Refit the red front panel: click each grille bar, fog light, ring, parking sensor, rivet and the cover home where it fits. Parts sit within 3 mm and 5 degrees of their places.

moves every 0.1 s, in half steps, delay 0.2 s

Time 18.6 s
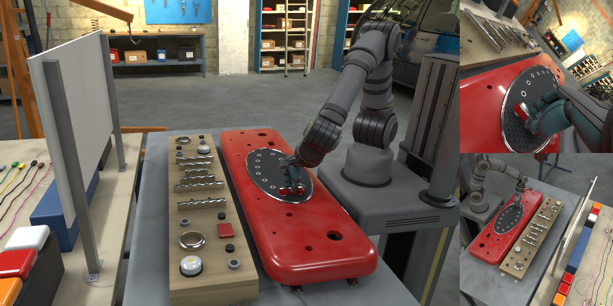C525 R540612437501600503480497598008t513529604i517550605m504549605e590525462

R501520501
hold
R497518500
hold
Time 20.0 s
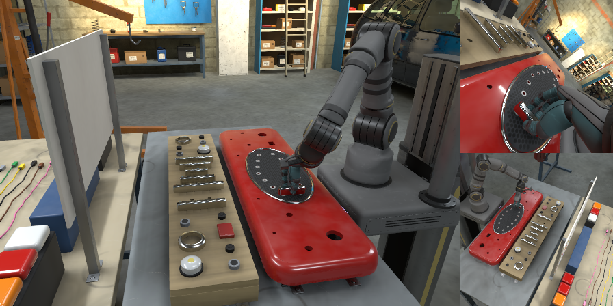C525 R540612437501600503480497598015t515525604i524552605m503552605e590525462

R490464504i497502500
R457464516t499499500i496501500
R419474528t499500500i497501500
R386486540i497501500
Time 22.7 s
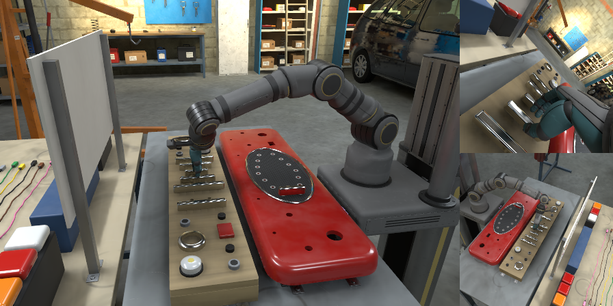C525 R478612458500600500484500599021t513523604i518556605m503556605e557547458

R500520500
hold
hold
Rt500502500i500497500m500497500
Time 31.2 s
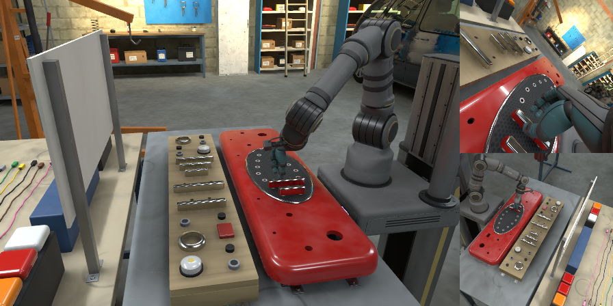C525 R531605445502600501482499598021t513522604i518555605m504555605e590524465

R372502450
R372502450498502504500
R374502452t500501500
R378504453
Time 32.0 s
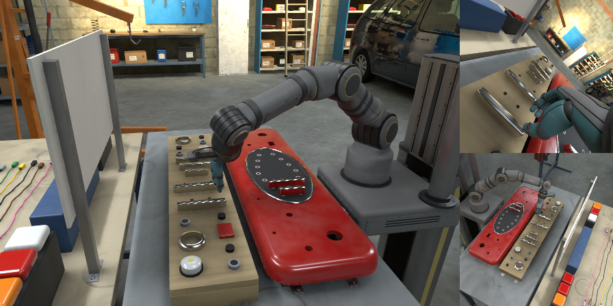C525 R489606428501600500484500599021t513522605i518555605m504556605e559553446

R485520495
hold
hold
hold
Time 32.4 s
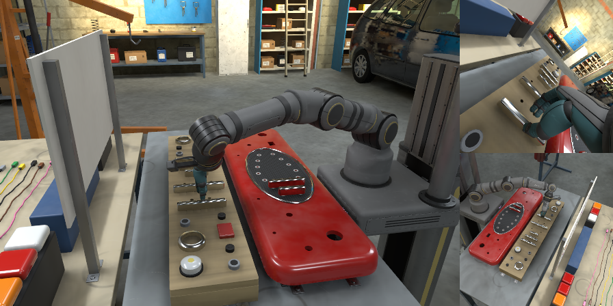C525 R483610426501600500484500599021t513522605i518555605m504556605e556562444

hold
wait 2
R501514501
R504528502
R504536502
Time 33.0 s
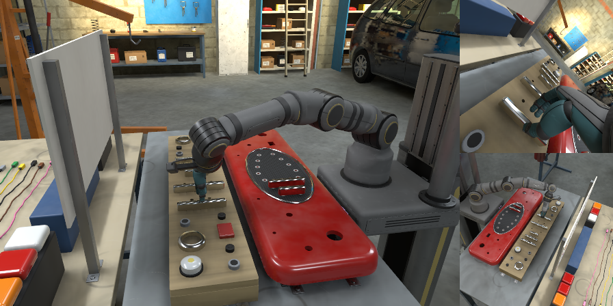C525 R483610426500600500484500599021t513522605i518555605m504556605e556562444

R503532503
R500522503
hold
hold
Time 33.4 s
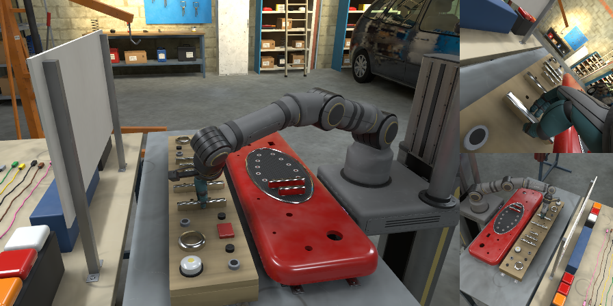C525 R484615426500600500484500599021t513522605i518555605m504556605e556561444

Rt500504500i499499501m500497500
Rt500506500i499497501m500495500
Ri500496500
Rt500505500i500493500m500495500
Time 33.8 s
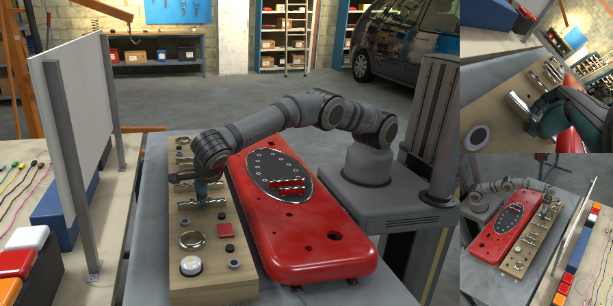C525 R484616426500600500484500599016t513525605i518555606m504553605e556562444

Rt500501500i500494500m499500500
Rt500502499i500499499m500499499
Rt501508498i500497498m500498499
Rt501514495i500494497m500496498
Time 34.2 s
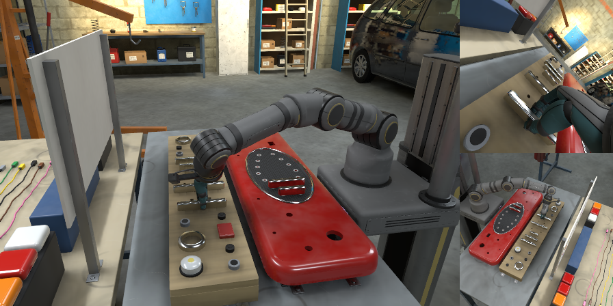C525 R484616426500600500484500599012t513526605i518550606m503551606e556562444

Rt501516495i499491497m500495498
Rt501514495
hold
hold
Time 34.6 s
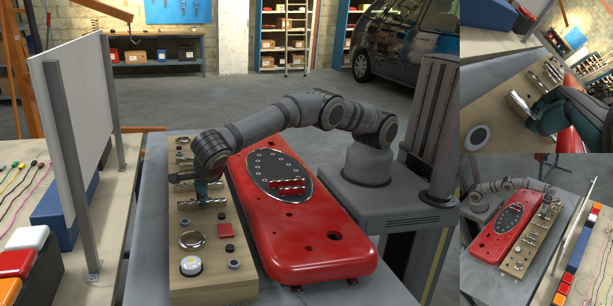C525 R484616426500600500484500599009t513529604i518551605m503551605e556562444

R501488501
R501476501
R500464503
R500458503
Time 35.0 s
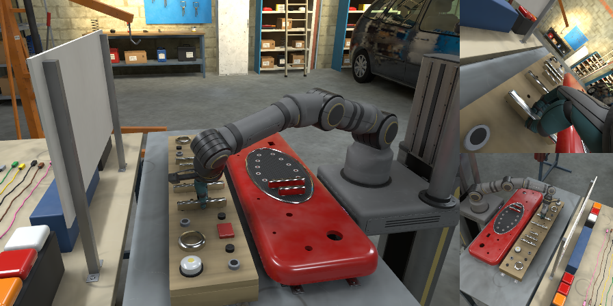C525 R484615426500600500484500599009t513529604i517551605m503551605e556562444

R504450504
R512442510
R538440525
R565448543e558384541
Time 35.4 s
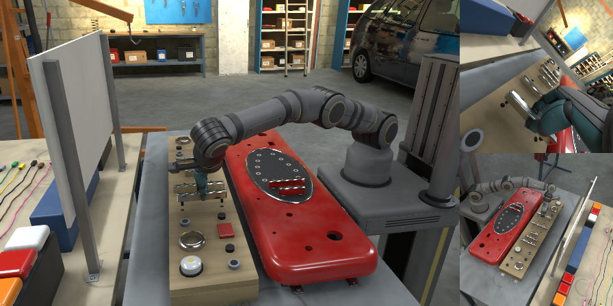C525 R484609426500600500484500599009t513529604i517551605m503551605e556560444

R593464560e579366557
R610480569
R618492575503500500500
R621498575
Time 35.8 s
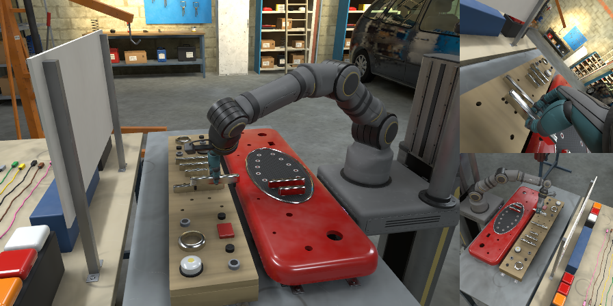C525 R496601434500600500483500599009t513529604i517551605m503551605e568540452

R620498576
R620500576
R618500575
R614502574
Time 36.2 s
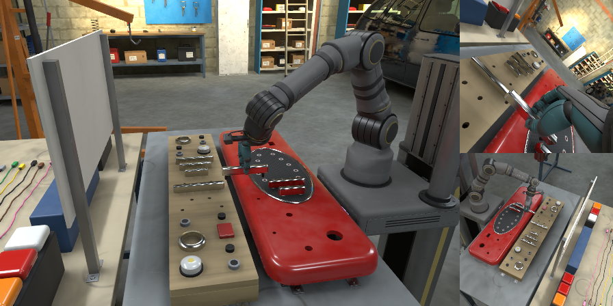C525 R515601445499600501483499599009t513529604i517551605m503551605e583527462

R603506565
R586512556
R558520538
R533522523
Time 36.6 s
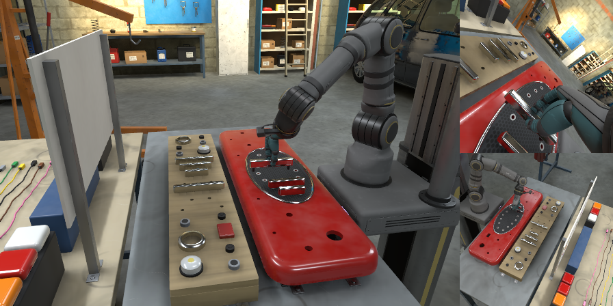C525 R533601456499600501483499599009t513529604i517551605m503551605e597521473

R514518512
hold
hold
hold
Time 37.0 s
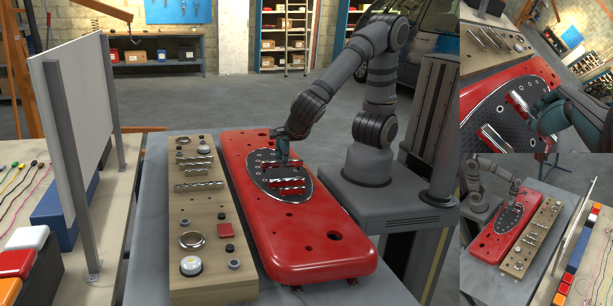C525 R537604459499600501483499599009t513529604i517551605m503551605e600521475

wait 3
R499502499
R500506497
R500512494501498499500
R500514494
R500514494
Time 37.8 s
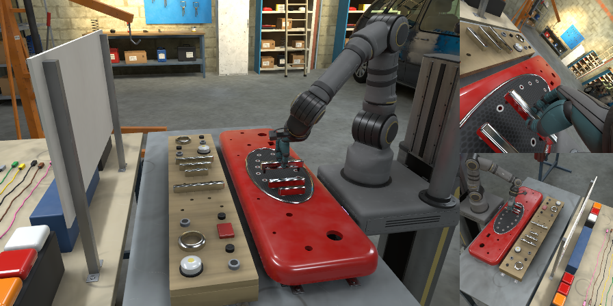C525 R537605459500600501483499599009t513529604i517551605m503551605e599521474

R500512494500498500500t500512496m500494498
R500512494
R500512497499498499500
R500514503
